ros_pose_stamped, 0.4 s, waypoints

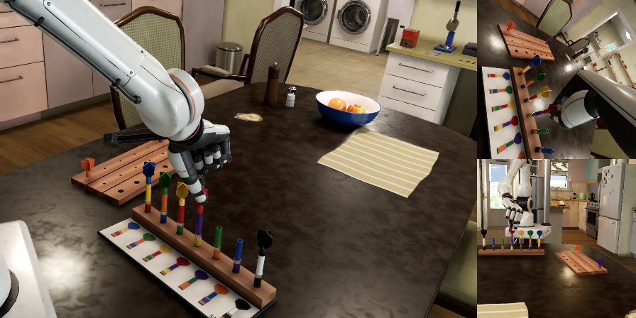R 500 72 168, 28 -9 -96, 52 85 7, 0, tips 21 55 176, 23 78 178, 9 64 90, -14 61 79, -31 60 72. Camera 102 -638 659, 50 74 -45, 85 -51 11
pose: {position: {x: 0.5003, y: 0.0716, z: 0.1681}, orientation: {x: 0.272, y: 0.951, z: -0.005, w: 0.148}}
gripper: {position: 0.0000}
thumb: {thumb_x: 0.0207, thumb_y: 0.0547, thumb_z: 0.1757}
index: {index_x: 0.0230, index_y: 0.0783, index_z: 0.1777}
middle: {middle_x: 0.0095, middle_y: 0.0640, middle_z: 0.0896}
ring: {ring_x: -0.0143, ring_y: 0.0609, ring_z: 0.0793}
little: {little_x: -0.0315, little_y: 0.0597, little_z: 0.0719}

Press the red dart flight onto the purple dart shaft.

pose: {position: {x: 0.4995, y: 0.0714, z: 0.1596}, orientation: {x: 0.272, y: 0.951, z: -0.005, w: 0.148}}
thumb: {thumb_x: 0.0265, thumb_y: 0.0847, thumb_z: 0.1637}
index: {index_x: 0.0289, index_y: 0.0476, index_z: 0.1633}
middle: {middle_x: 0.0094, middle_y: 0.0639, middle_z: 0.0893}
ring: {ring_x: -0.0145, ring_y: 0.0613, ring_z: 0.0789}
little: {little_x: -0.0310, little_y: 0.0597, little_z: 0.0719}
